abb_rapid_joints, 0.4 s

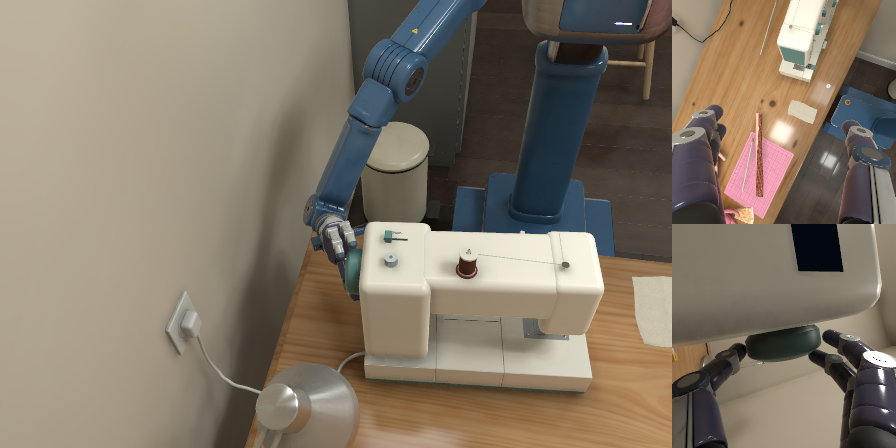R joints 76 29 41 135 -94 -148, 725 -405 231, 82 43 37, -34 -16 93, 76, tips 0 -51 145, 12 50 147, -12 35 146. L joints 172 9 92 11 -61 14, 566 209 551, 31 -30 -90, -91 -38 -19, 126, tips 0 75 145, 12 -74 147, -12 -74 147. Torso joints 774. Camera 1339 -217 1099, -62 -20 -76, -21 97 -9
T_ROB_R: MoveAbsJ [76.0,28.7,40.7,134.7,-93.8,-147.9], vmax, fine, tool0;
T_ROB_R: g_MoveTo 76.3;
T_ROB_R: Set_thumb [0.0,-50.7,145.5];
T_ROB_R: Set_index [11.5,50.0,147.1];
T_ROB_R: Set_middle [-11.5,35.4,146.1];
T_ROB_L: MoveAbsJ [171.8,9.0,91.7,10.8,-61.3,13.7], vmax, fine, tool0;
T_ROB_L: g_MoveTo 126.1;
T_ROB_L: Set_thumb [0.0,75.1,145.4];
T_ROB_L: Set_index [11.5,-74.1,146.5];
T_ROB_L: Set_middle [-11.5,-74.1,146.5];
Set_torso [774.1];

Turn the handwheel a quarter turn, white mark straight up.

T_ROB_R: MoveAbsJ [77.8,32.5,48.7,134.4,-97.5,-150.8], vmax, fine, tool0;
T_ROB_R: g_MoveTo 126.1;
T_ROB_R: Set_thumb [0.0,-71.8,146.7];
T_ROB_R: Set_index [11.5,74.0,147.0];
T_ROB_R: Set_middle [-11.5,71.4,147.5];
